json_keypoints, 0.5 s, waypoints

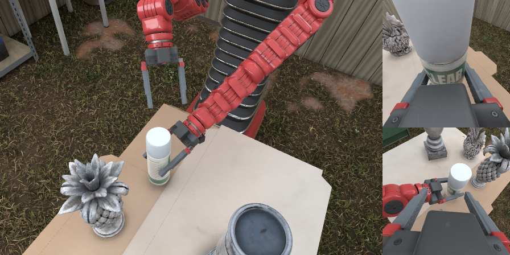R 751 2 985, 52 47 -71, 67 -74 0, 80. L 853 25 832, 85 -34 -40, -37 -93 0, 65. Camera 1201 260 1544, -57 -23 -79, -46 88 8
{"right": {"points": [688.3, -54.1, 1070.6, 717.4, 39.2, 984.8, 784.4, -35.0, 985.1]}, "left": {"points": [751.0, 65.3, 880.0, 837.8, -14.6, 832.1, 869.0, 64.3, 832.2]}}

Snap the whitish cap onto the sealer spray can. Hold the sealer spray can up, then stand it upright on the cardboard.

{"right": {"points": [686.5, -59.1, 1071.5, 714.2, 33.6, 984.7, 781.6, -40.3, 984.9]}, "left": {"points": [754.9, 56.7, 859.0, 847.3, -13.7, 810.9, 871.1, 57.3, 811.1]}}
